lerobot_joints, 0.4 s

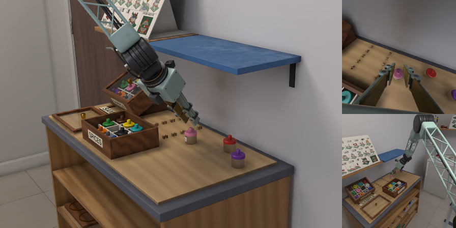R joints 38 53 90 75 33 -117, 925 -466 926, 63 19 -76, 27 -96 -1, 32. Torso joints 152. Base. Camera 58 -1771 1480, 49 81 -33, 85 -53 -4
{"j1.pos": 37.7, "j2.pos": 53.1, "j3.pos": 90.2, "j4.pos": 74.8, "j5.pos": 33.4, "j6.pos": -117.4, "grip.pos": 18, "t1.pos": 151.7, "forward.pos": 0.0, "left.pos": 0.0, "turn_left.pos": 0.0}

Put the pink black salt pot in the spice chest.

{"j1.pos": 37.8, "j2.pos": 53.4, "j3.pos": 91.1, "j4.pos": 79.0, "j5.pos": 32.9, "j6.pos": -121.6, "grip.pos": 18, "t1.pos": 151.8, "forward.pos": 0.1, "left.pos": 0.1, "turn_left.pos": 0.0}
